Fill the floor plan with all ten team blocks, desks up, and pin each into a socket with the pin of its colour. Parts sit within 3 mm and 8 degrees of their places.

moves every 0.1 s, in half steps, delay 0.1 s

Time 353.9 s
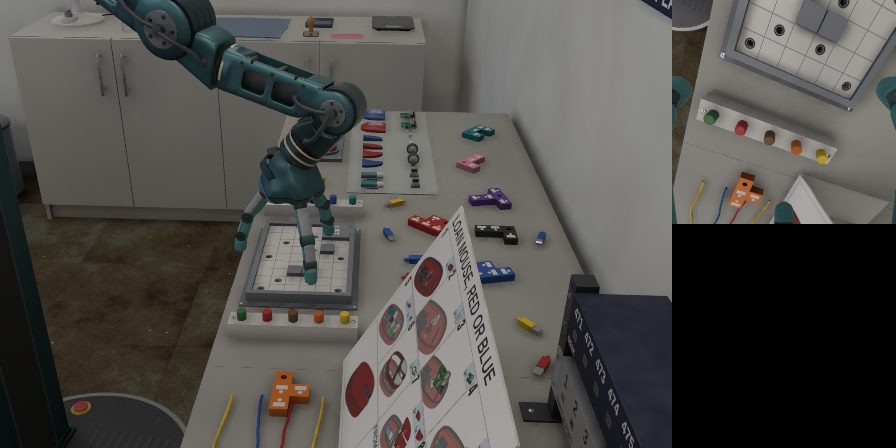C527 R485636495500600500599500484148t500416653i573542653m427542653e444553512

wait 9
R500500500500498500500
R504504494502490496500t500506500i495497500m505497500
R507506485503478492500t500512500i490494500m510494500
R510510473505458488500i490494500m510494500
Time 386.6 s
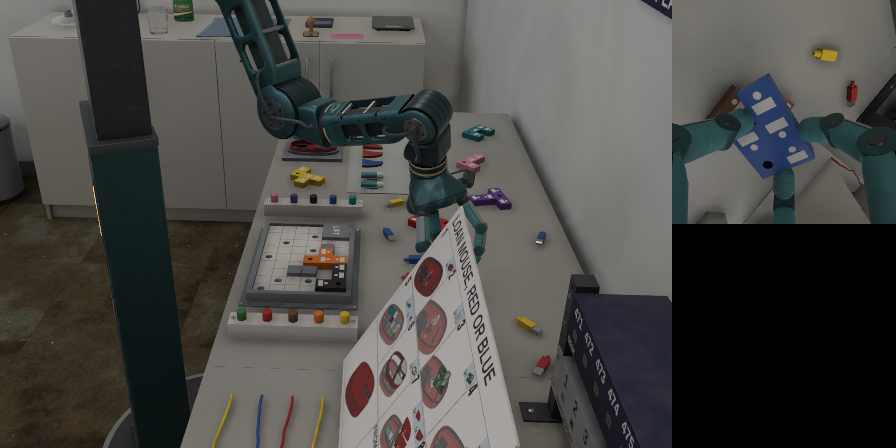C527 R548644497535584458524449417046t500465653i519511651m468518653e481596546

R433494474471426508500i496500499m516494495
R425496480475428510500i496500499m517494495
R417498489479430512500i496500499m517494495
R409500496481432513500i496500499m517494495
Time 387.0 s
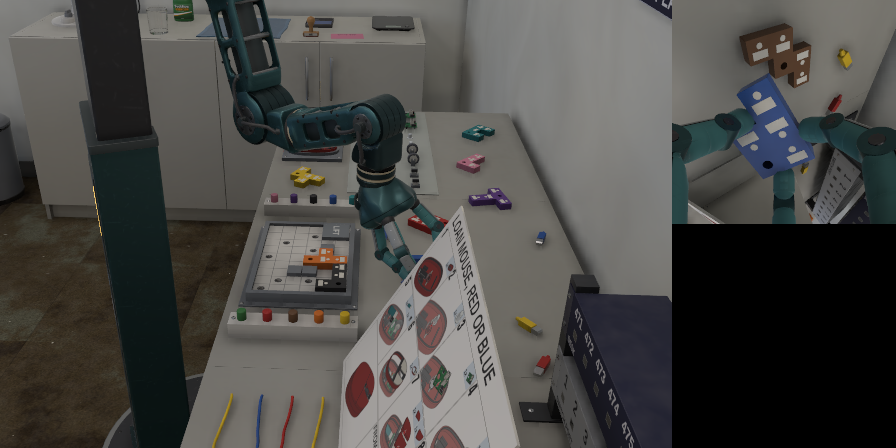C527 R532643492552578465564438454046t500465653i519511651m468518653e470601549

R403500504484434519500i496499499m517494495
R395502510485434526500i496499499m517495495
R392504517488436534500i496499499m517495495
R389504522489440541500i495499498m517495495
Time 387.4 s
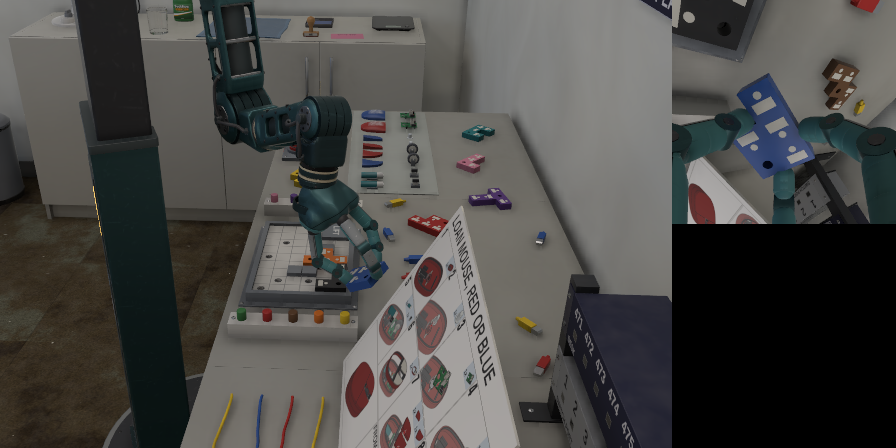C527 R510643494552584483585447499046t500465653i519511651m468518653e460603555

R389504527492444549500i495499498m517495495
R390504529494448553500i495499498m517495495
R399500529500454551500i496499499m517495495
R412498526502462547500i496499499m517495495
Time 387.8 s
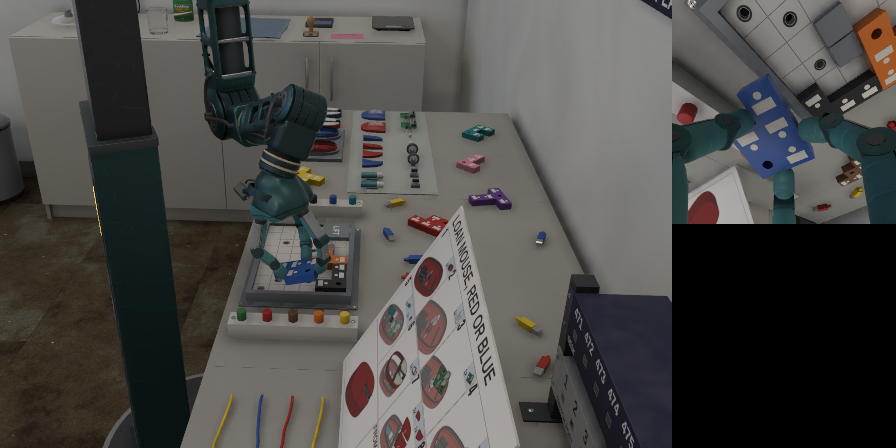C527 R485644500524597495590480538046t500465653i519511651m468518653e455604562

R436498518502472537500i496499499m517495495
R462496510502482523500i495499498m517495495
R482498505501490512500i495499498m517495495
Ri495499498m517495495
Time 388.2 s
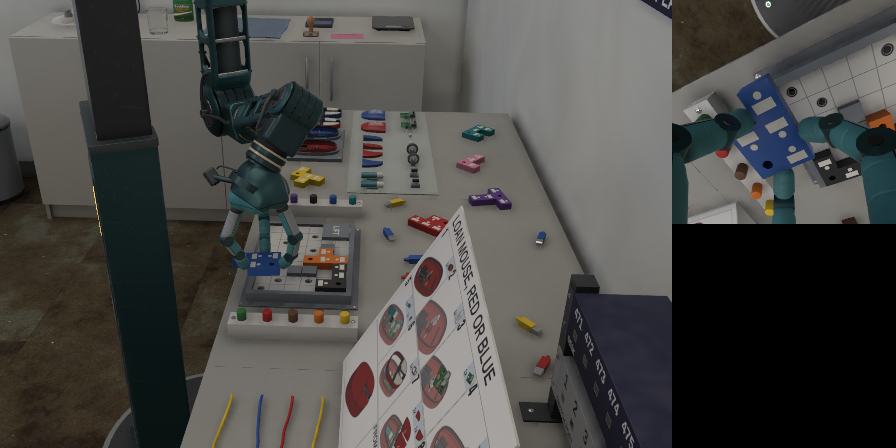C527 R472644503501600499584500554046t500465653i519511651m468518653e452604567

Ri496499498m517495495
Ri496499498m517495495
Ri496499498m517495495
Ri496499499m517495495 B494500500
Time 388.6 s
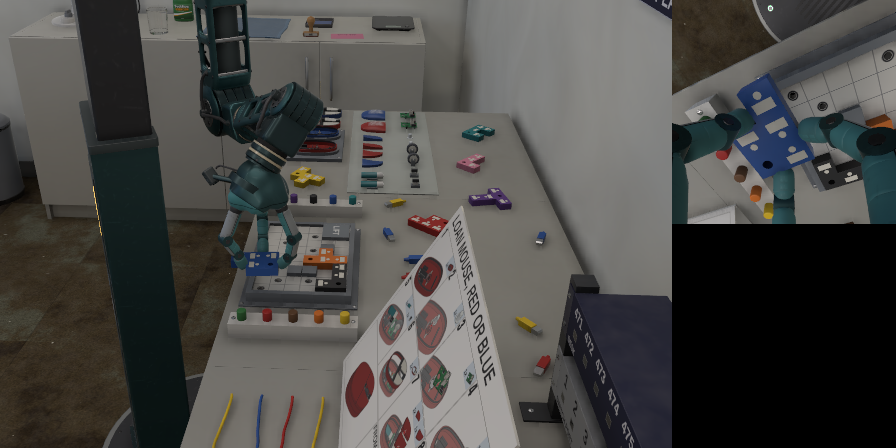C527 R471644503500600499584500554046t500465653i519511651m468518653e452604567

Ri496499499m517495495 B482500500
Ri496499499m517495495 B469500500
Ri495499498m517495495 B459500500
Ri495499498m517495495 B450500500
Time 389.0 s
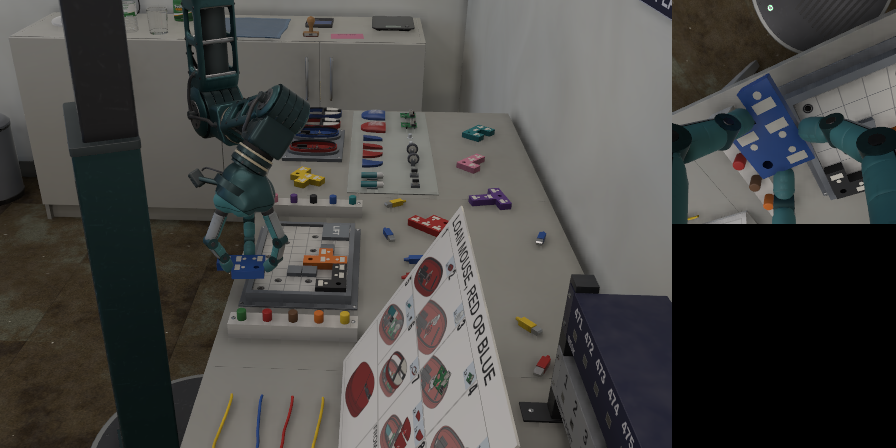C527 R464644500500600499584501554046t500465653i519511651m468518653e445604565

Ri495499498m517495495 B442500500
Ri496499499m517495495 B438500500
Ri496499499m517495495 B436500500
Ri496499499m517495495 B437500500
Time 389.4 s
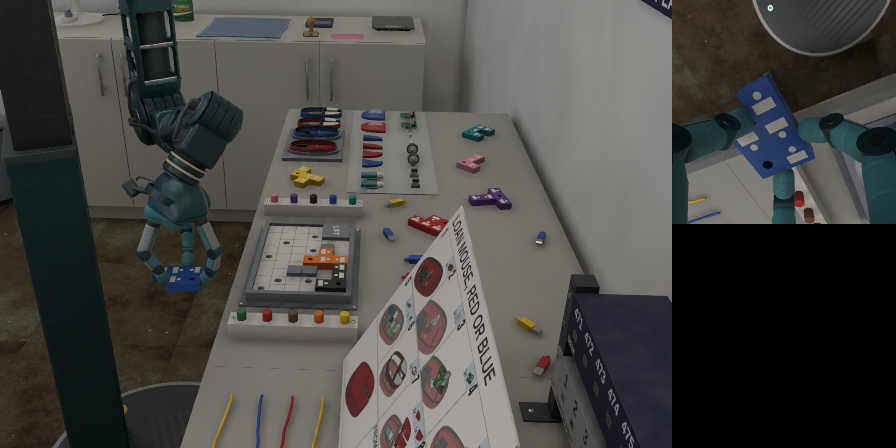C527 R439644491500600499584500554046t500465653i519511651m468518653e423604556

Ri495499498m517495495 B440500500
Ri495499498m517495495 B446500500
Ri495499498m517495495 B454500500
Ri495499499m517495495 B463500500
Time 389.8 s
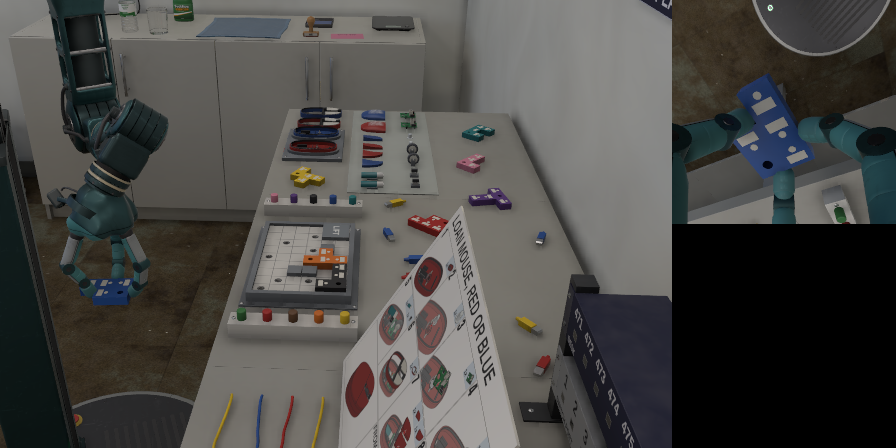C527 R415644482501600499584500554046t500465653i519511651m468518653e398604547

Ri496499499m517495495 B475500500
Ri495499498m517495495 B487500500
Ri495499498m517495495 B499500503
R505500503i495499498m517495495 B507500511
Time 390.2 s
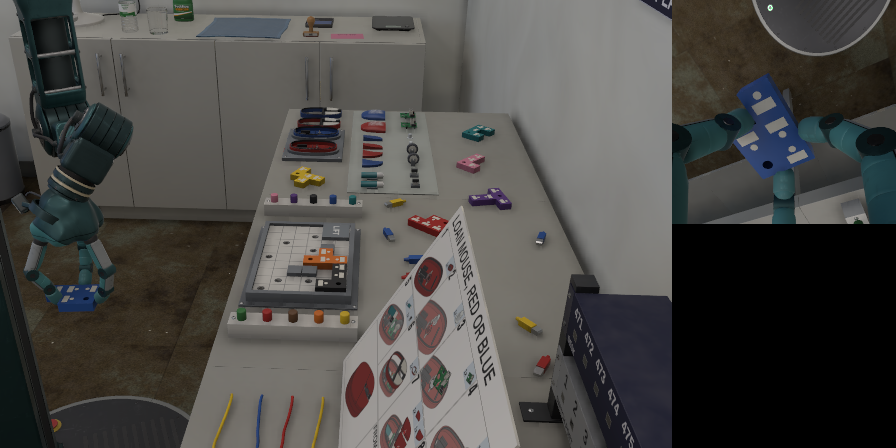C527 R406644478501600499584500554046t500465653i519511651m468518653e387604542

Ri496499498m517495495 B512500522
Ri496499498m517495495 B517501534
Ri495499498m517495495 B523501544
Ri495499499m517495495 B528501552
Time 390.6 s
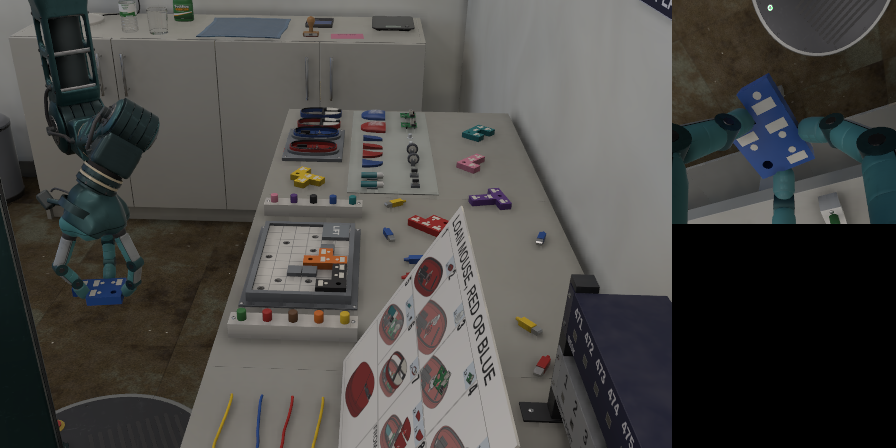C527 R416644484501600499579500561046t500465653i519511651m468518653e391604545

Ri496499499m517495495 B531502559
R505500503i495499499m517495495 B535502568
Ri495499498m517495495 B538503572
Ri495499498m517495495 B540503575
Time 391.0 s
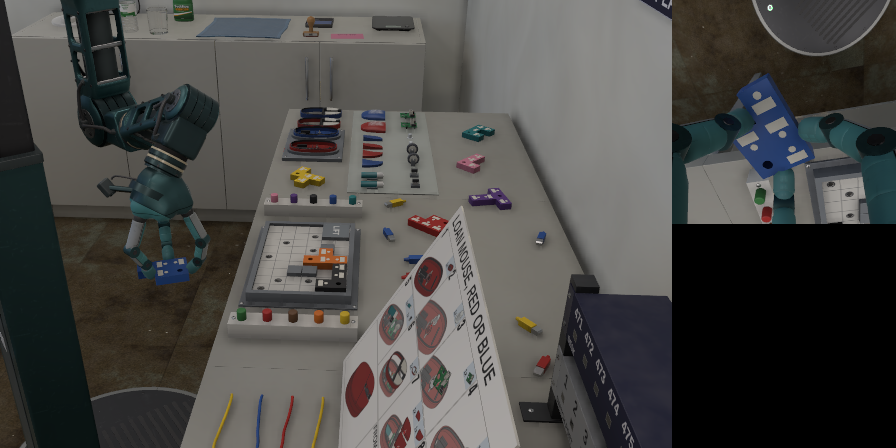C527 R438644500501600499567500575046t500465653i519511651m468518653e401604555

Ri495499498m517495495 B541503576
Ri495499498m517495495 B541503577
Ri496499498m517495495 B541503578
Ri496499498m517495495 B540503574
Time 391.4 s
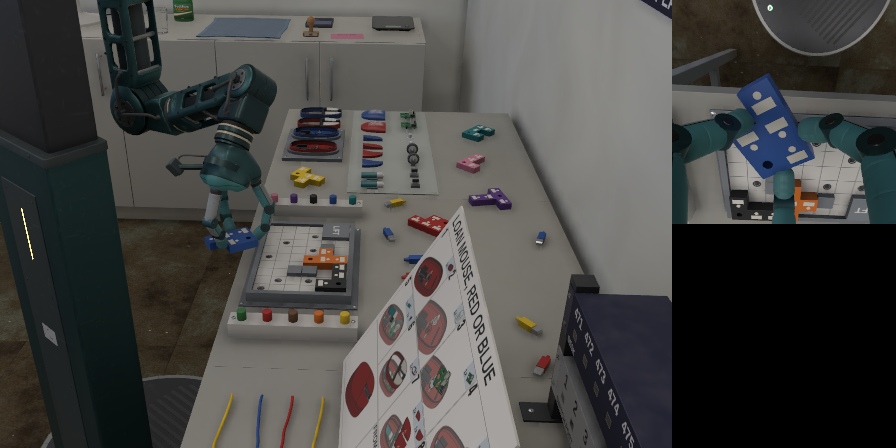C527 R461644526501600499547500588046t500465653i519511651m468518653e411604570

Ri496499498m517495495 B537503569
Ri495499499m517495495 B534503564
Ri495499499m517495495 B531502558
Ri495499499m517495495 B527502549
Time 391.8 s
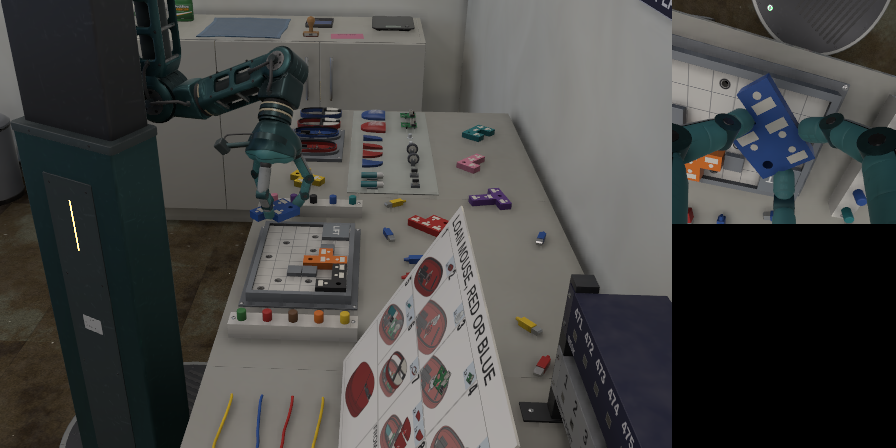C527 R475644553501600499527500596046t500465653i519511651m468518653e417604586

Ri495499498m517495495 B522502540
Ri495499498m517495495 B516501530
R497500497i495499498m517495495 B511501519
Ri495499498m517495495 B505501510
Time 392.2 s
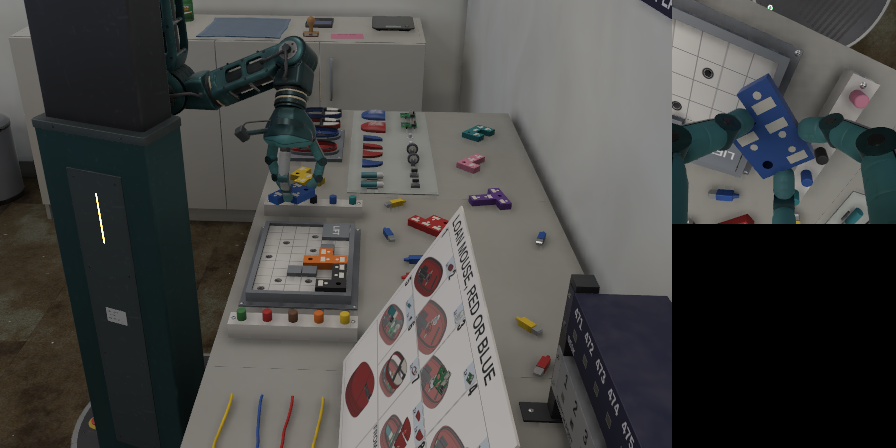C527 R480644569501600499516501599046t500465653i519511651m468518653e419604596

R499498496i495499498m517495495 B503501500
Ri496499498m517495495 B505501490
Ri496499498m517495495 B510501479
Ri496499498m517495495 B515500467
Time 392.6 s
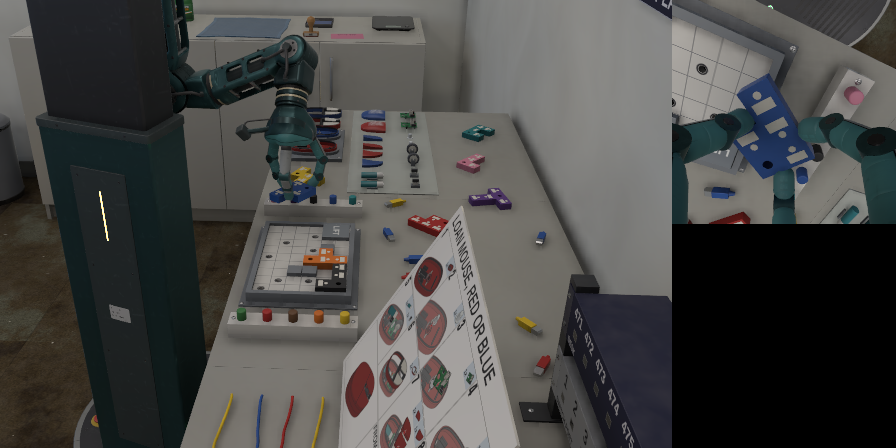C527 R480644569501600500517500599046t500465653i519511651m468518653e420604598

R501500504i495499499m517495495 B520500455
R501500502500502500500i495499499m517495495 B525500446
Ri495499499m517495495 B529499437
Ri495499498m517495495 B532498427
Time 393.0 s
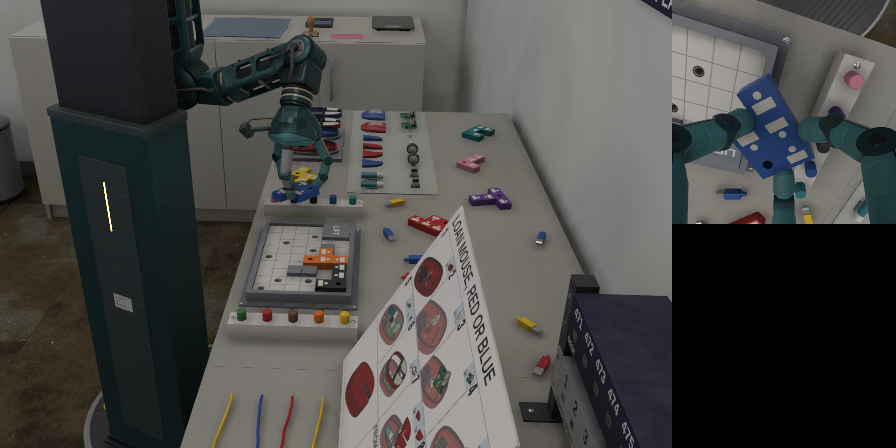C527 R482644570501600500530500595046t500465653i519511651m468518653e425604605

R502500499i495499498m517495495 B534498421
Ri495499498m517495495 B536497419
Ri495499498m517495495 B538497416
Ri495499498m517495495 B539497415
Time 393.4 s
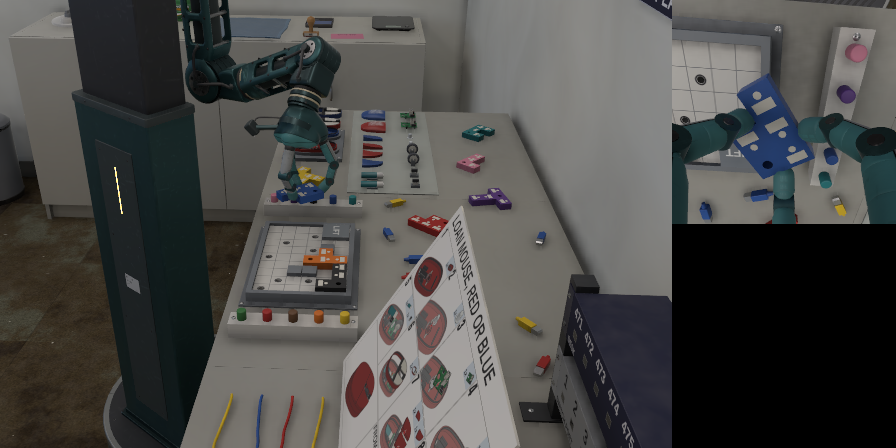C527 R485644568501600499551500586046t500465653i519511651m468518653e437604615

Ri496499498m517495495 B538496416
Ri496499498m517495495 B538496416
Ri496499498m517495495 B536496422
Ri495499499m517495495 B534497428
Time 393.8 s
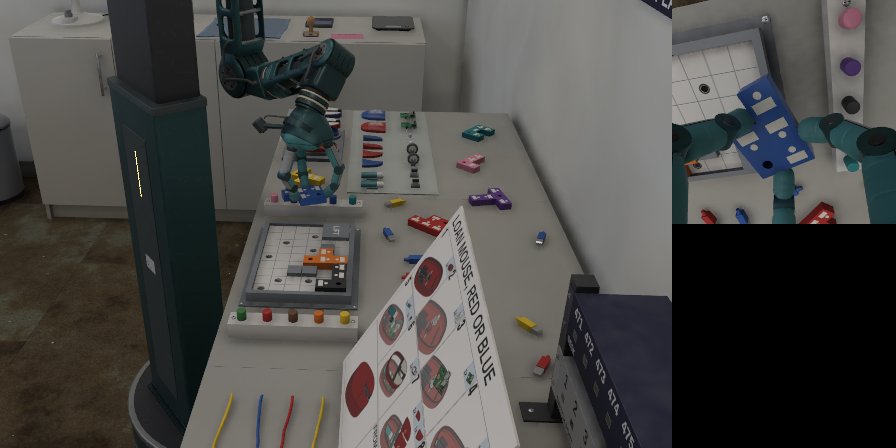C527 R488644566501600499570500571046t500465653i519511651m468518653e453604623

Ri495499499m517495495 B532497435
Ri495499499m517495495 B529497441
Ri495499498m517495495 B525498449
Ri495499498m517495495 B520498461
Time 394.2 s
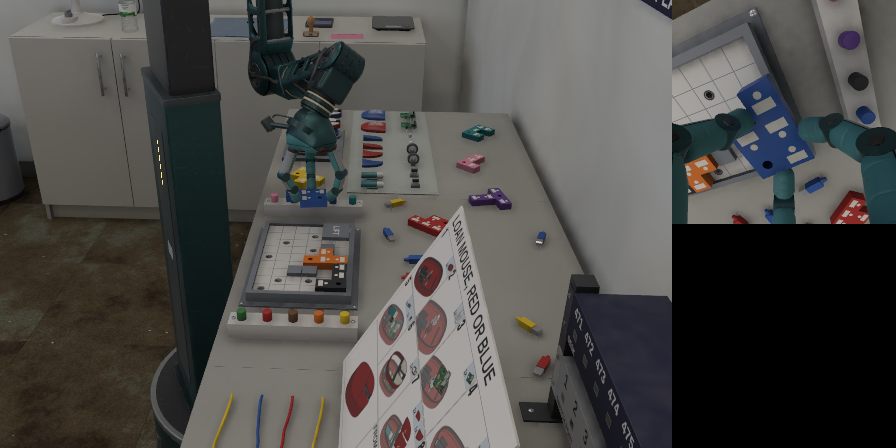C527 R490644563501600499583500556046t500465653i519511651m468518653e467604626

R498500499i495499498m517495495 B515498470
Ri495499498m517495495 B510498479
Ri495499498m517495495 B506499490
Ri495499498m517495495
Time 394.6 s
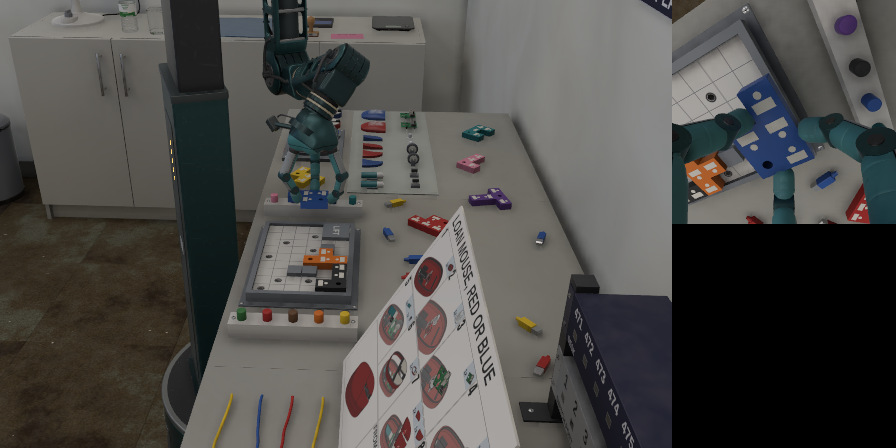C527 R491644562501600499587500549046t500465653i519511651m468518653e474604627

Ri496499498m517495495
R500500500i496499498m517495495
Ri496499498m517495495
Ri495499499m517495495
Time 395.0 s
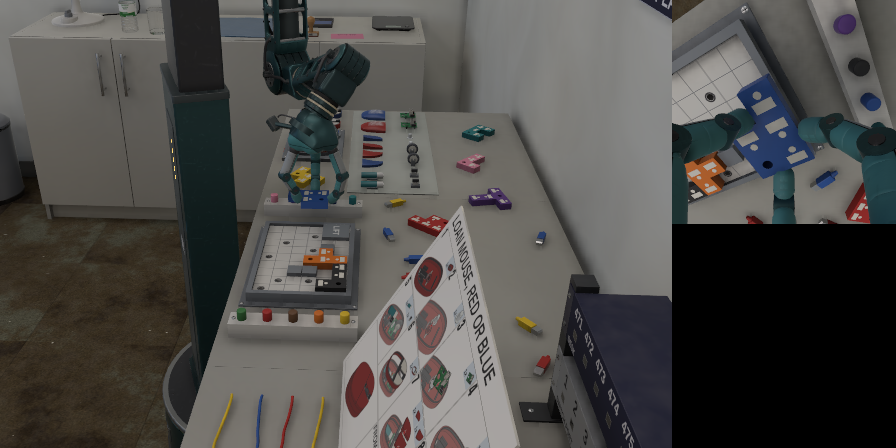C527 R491644562501600499587500549046t500465653i519511651m468518653e475604627

Ri495499499m517495495
Ri495499499m517495495
Ri495499498m517495495
Ri495499498m517495495
Ri495499498m517495495
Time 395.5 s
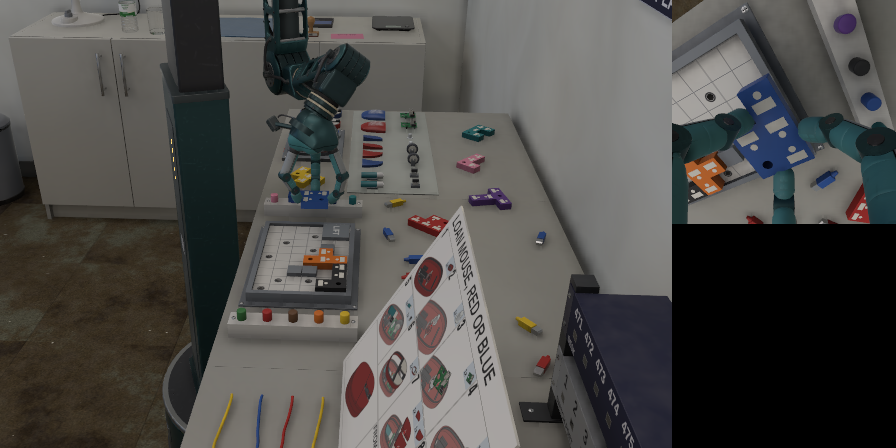C527 R491644562501600499587500549046t500465653i519511651m468518653e475604627

R497502497i495499498m517495495 B500500500
R492508488500500496500i495499498m517495495
R488516482500502494500i495499498m517495495
R485526479500502494500i496499498m517495495
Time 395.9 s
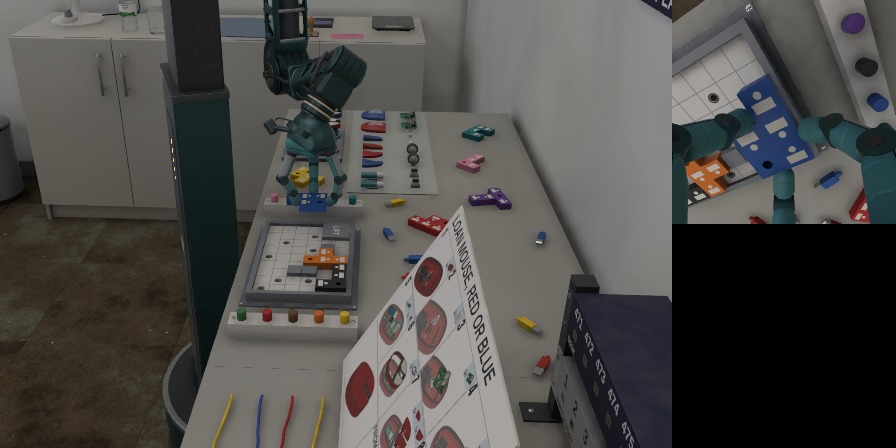C527 R490645560503600499587498549046t500465653i519511651m468518653e475604627

R488532482500502496500i496499498m517495495
R495534491i496499498m517495495
R498528499498500499500i495499499m517495495
R499520502i495499499m517495495
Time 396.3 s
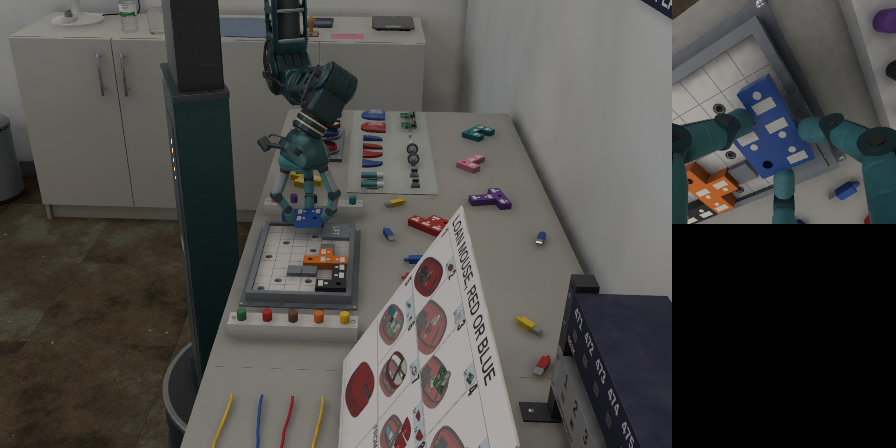C527 R488652557505600499588496548046t500465653i519511651m468518653e475604626

R499510502i495499499m517495495
R500504500i495499498m517495495
Ri495499498m517495495
Ri495499498m517495495
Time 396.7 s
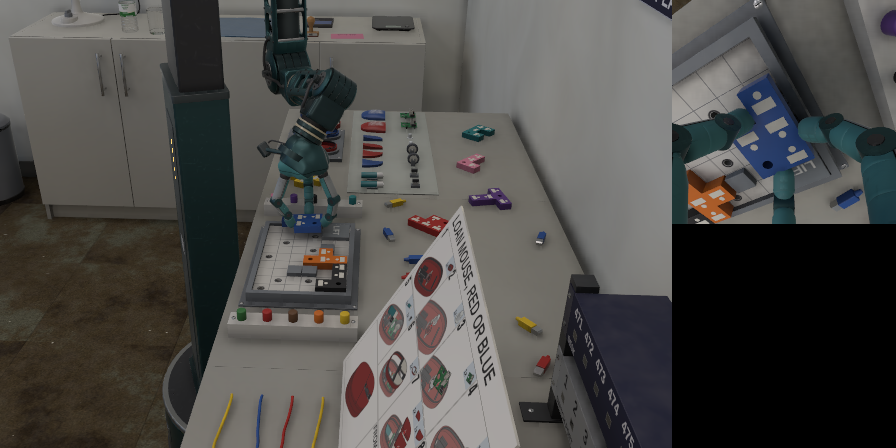C527 R488654558506600499588496548046t500465653i519511651m468518653e475604627

Ri495499498m517495495
R500500500i495499498m517495495
R499502497i496499498m517495495
R499504497i496499498m517495495
R501506498499500502500i496499498m517495495
R500508500i495499499m517495495
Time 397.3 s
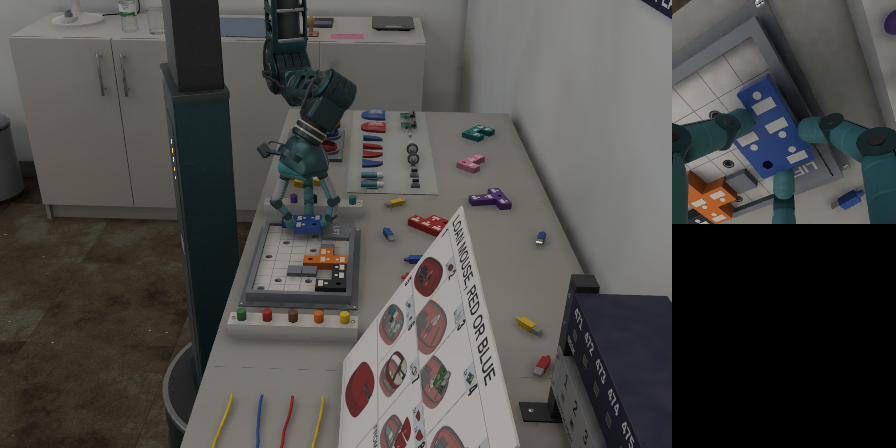C527 R488655557506600499588496548046t500465653i519511651m468518653e475604627

R502508501i495499499m517495495
R501506503i495499499m517495495
R503506503i495499498m517495495
R501506503i495499498m517495495
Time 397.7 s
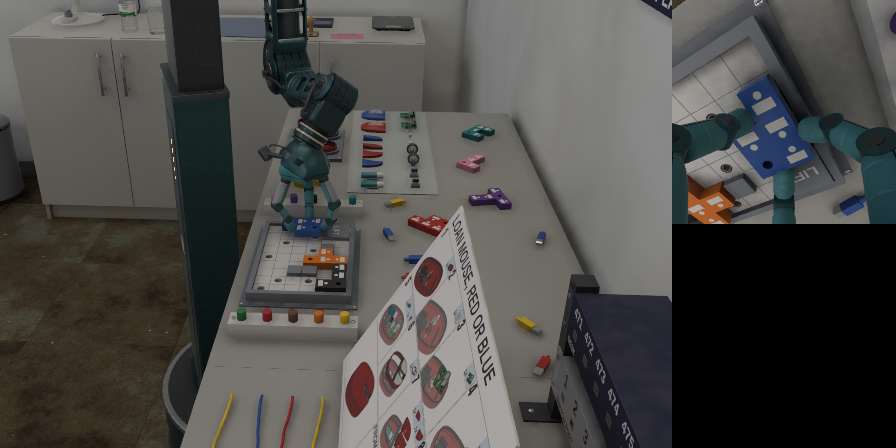C527 R488656557505600498588497548046t500465653i519511651m468518653e475604627

Ri495499498m517495495
R499500502i495499498m517495495
Ri495499498m517495495
Ri496499498m517495495
Rt500506498i498500499m509497498
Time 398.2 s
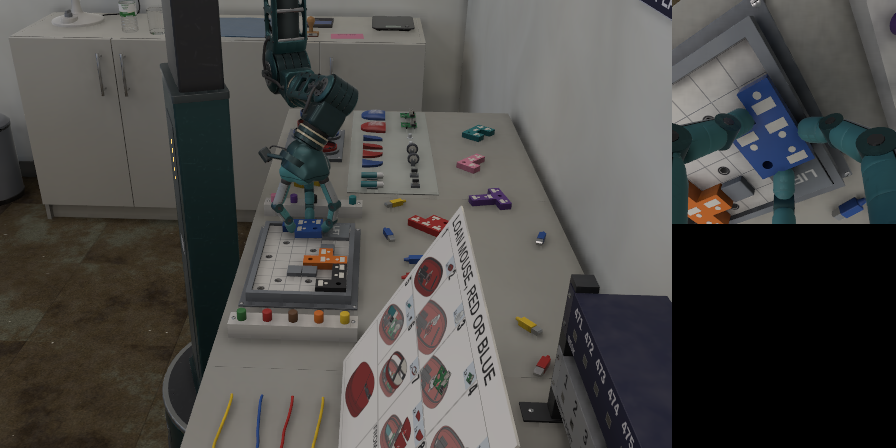C527 R488657558505600498588497548046t500465653i519511651m468518653e475604628

Rt500499500i500500501m501500500
R500498500i501500500m499500500
Rt500499500i501501500m499501500
R500492500t500499500i502501500m498501500
R500484500t500498500i503502500m498501500
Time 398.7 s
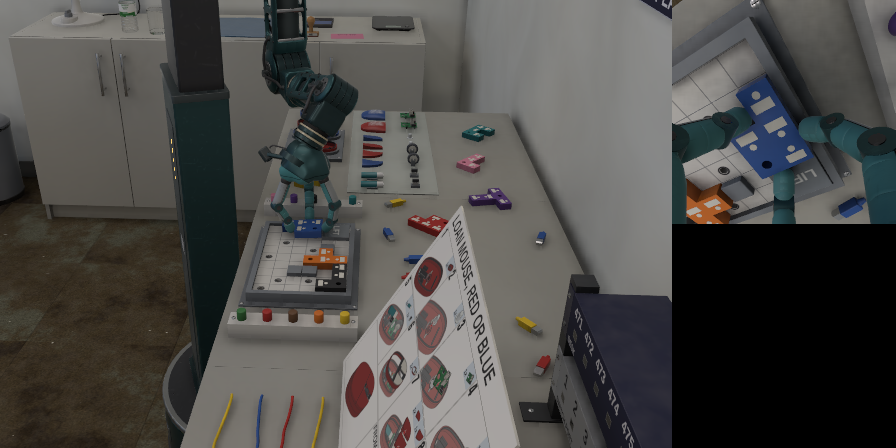C527 R488657558505600498588497548049t500463653i520511651m466519653e475604628

R500484500t500493500i511506501m494503500
Rt500495500i514508501m496502500
R500498500t500498500m498501500
Ri508504501m502499500
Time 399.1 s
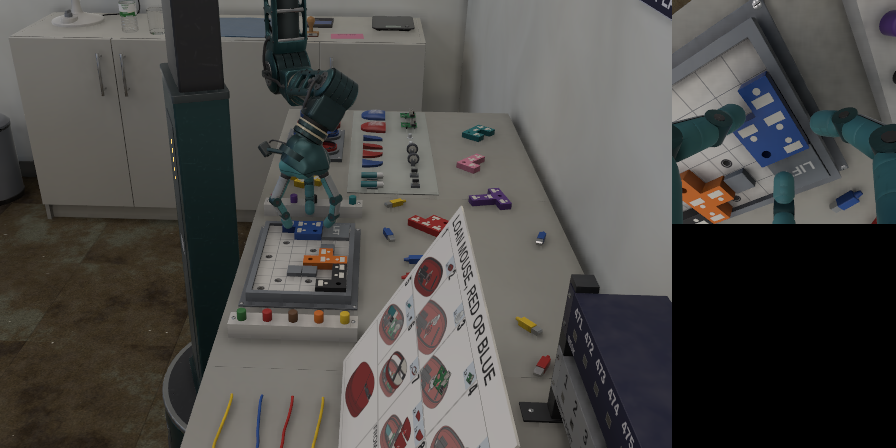C527 R488654558505600498588497548064t500457653i530517652m462522653e475604628

Ri504502500
R500496500t500506500i497498500m505497500
R500488500m505497500
R508480501495500496500t500506500m505497500
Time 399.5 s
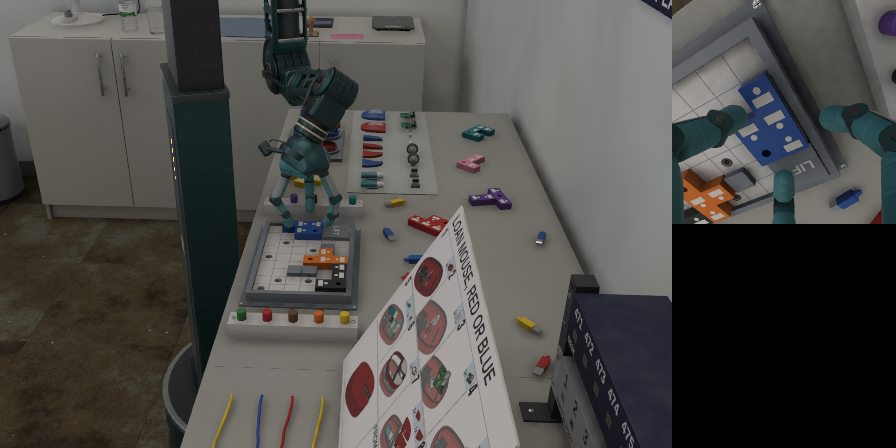C527 R488654558505600498588497548062t500461653i534519653m465520653e475604627

R519474501489498489500t500504499i496498499m505497499
R540476508479498478500t500501500i499499500m502499500
R567482515468500463500
R591486527463502448500
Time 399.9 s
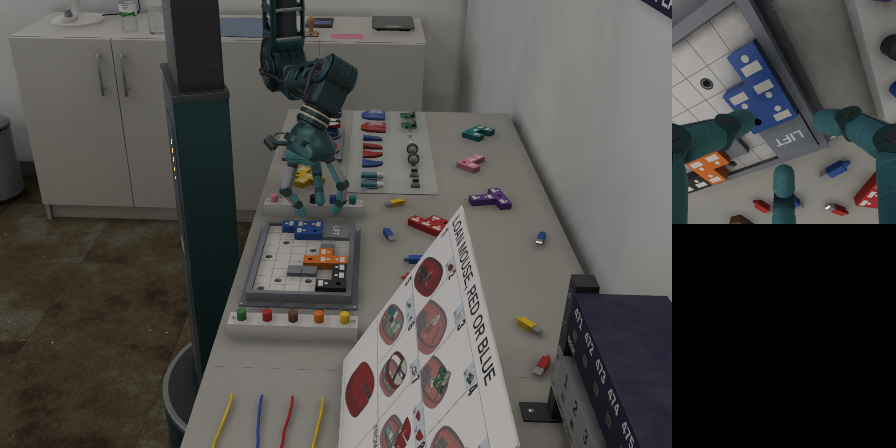C527 R495648558517598486587492549053t500465652i530517652m470517653e473604631

R605486535468504437500
R612484542482510430500
R613484547497516425500
R609486550515520428500
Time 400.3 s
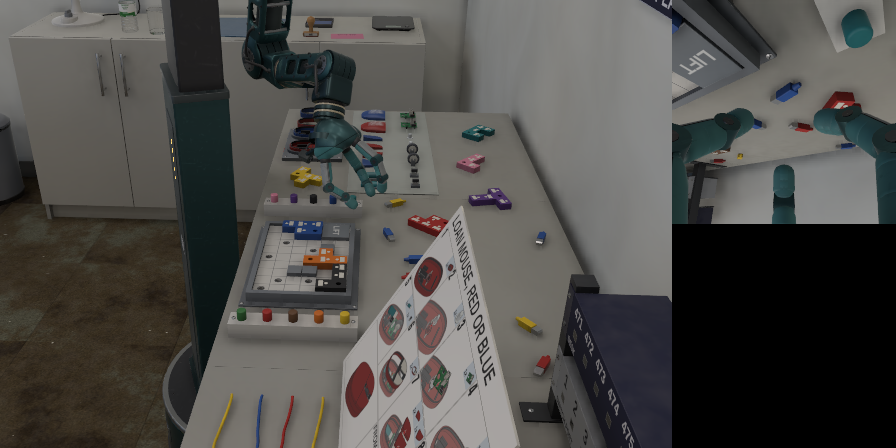C527 R519644566557575467579462548054t500465653i530518652m469518653e462601645

R605486555533524431500
R601488559550526438500
R598490567564528444500
R590494574577526456500
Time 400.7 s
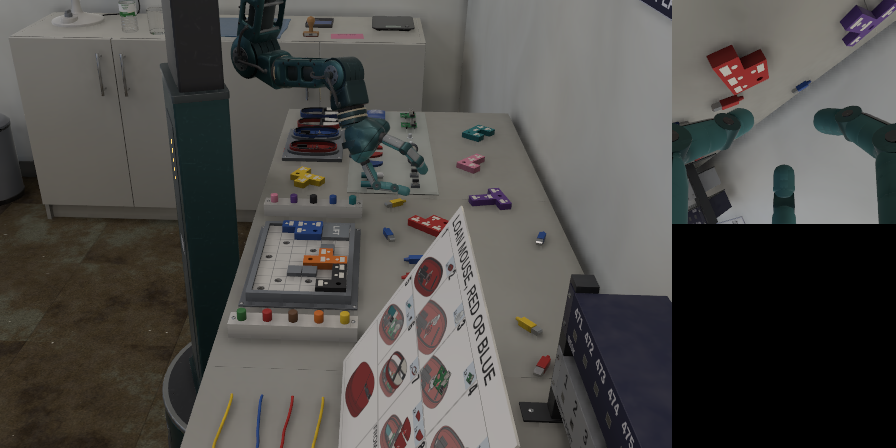C527 R542641578581550470556419517054t500465653i530518652m469518653e457601645

R585498583584524470500
R580506589585520488500
R577510595583514504500
R574514598577510519500
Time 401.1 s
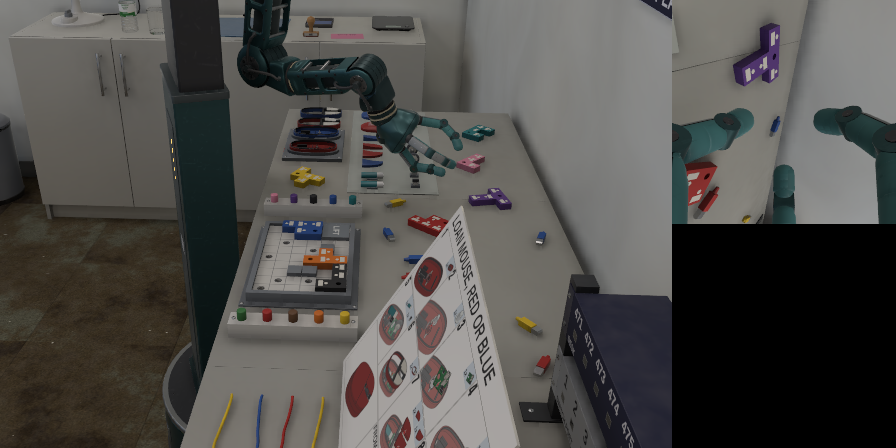C527 R560641597585550483539419456054t500465653i530518652m470518653e461603636

R571516599565508536500
R568518602553510550500
R561518603538514564500
R548516602526516574500
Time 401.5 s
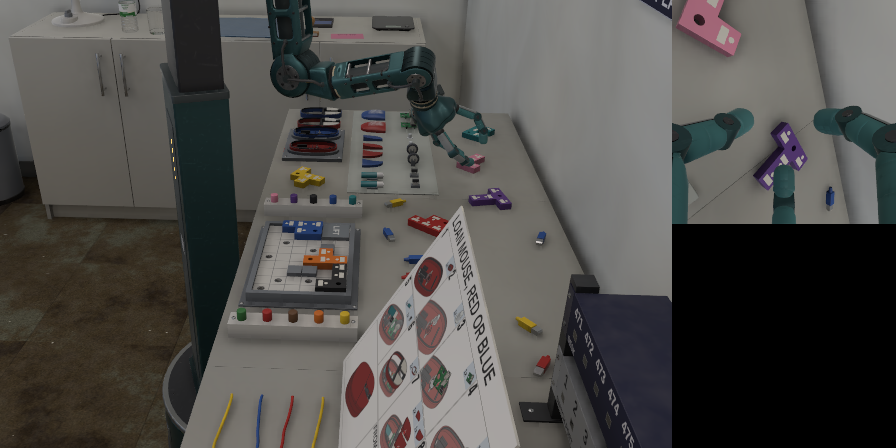C527 R574645620566575503550459424054t500465653i530518652m470518653e480604625

R535510597513520577500
R517508585504522573500
R501506565496518561500
R490512544495510543500
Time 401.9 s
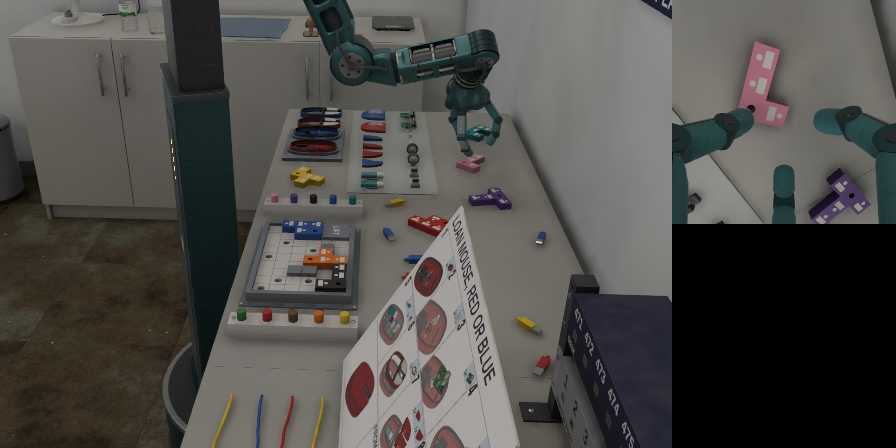C527 R579649639518598503550493414054t500465653i530518652m470518653e509597624

R488520523498504525500
R492528510499502513500
R497532501
R500528500
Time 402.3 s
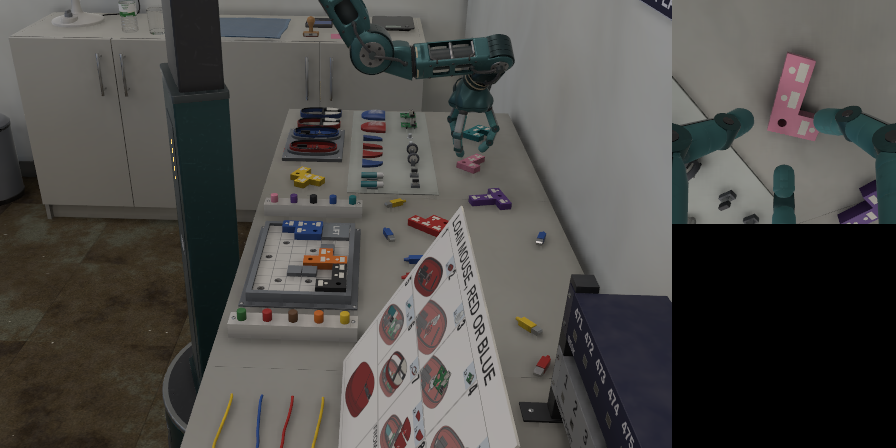C527 R576654644500600500547500412054t500465653i530518652m470518653e519593627

R500520500
R498512499
R501504498500500500500
R501500498
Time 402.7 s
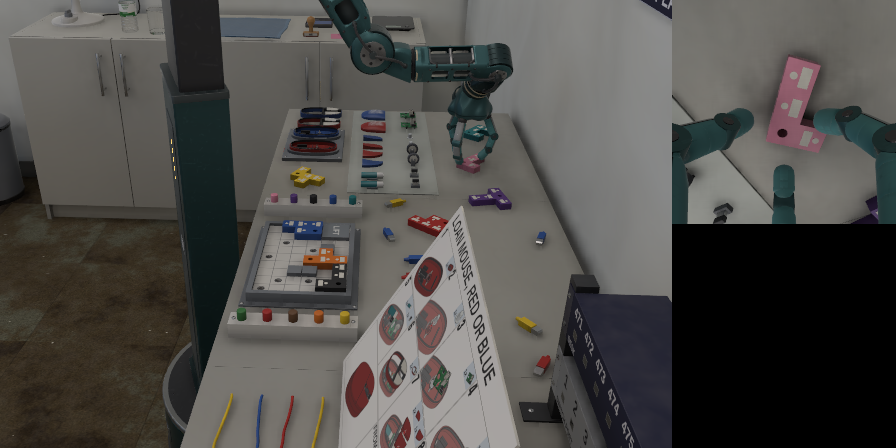C527 R576658644500600500547500412054t500465653i530518652m470518653e519592627

hold
hold
R500514500t500506500i495497500m506497500
R503524499t500512500i490494500m510494500
R503520499t500513500i490494500m511494500
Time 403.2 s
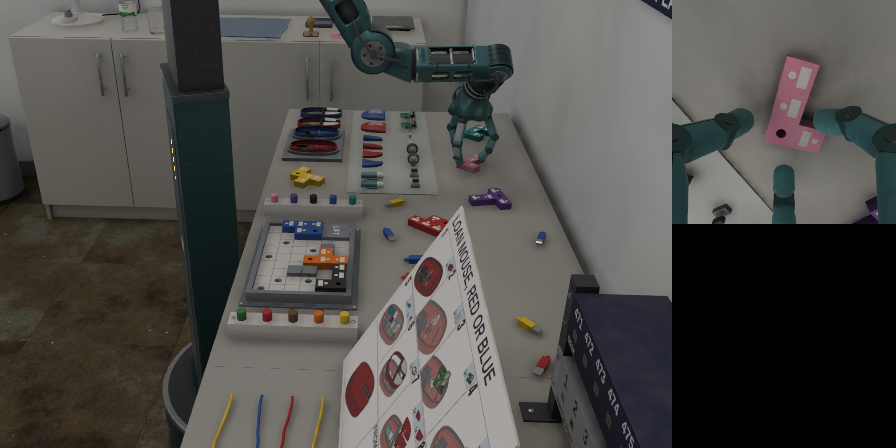C527 R576659643500600500547500412052t500466653i530517652m470517653e519592627

R503510499t500508500
R500504500t500505498i495497498m506496497
Rt500507497i491495496m509495496
Rt500508496i490494495m510494495
